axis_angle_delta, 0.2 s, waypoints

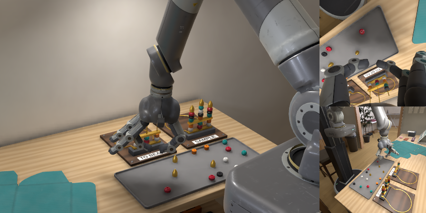R 589 -50 93, 4 4 -100, 66 75 6, 17, tips 0 -22 158, 30 119 162, 0 19 161, -30 123 158. Camera -307 724 782, 68 -60 -42, -65 -76 3

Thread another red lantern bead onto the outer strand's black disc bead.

position: -4.6 1.2 -2.6; rotation: -0.02 0.04 1.00 11.0; gripper: 1.8; thumb: 0.0 0.0 0.0; index: 0.0 0.5 -0.5; middle: 0.0 0.0 0.0; ring: 0.0 0.2 -0.2
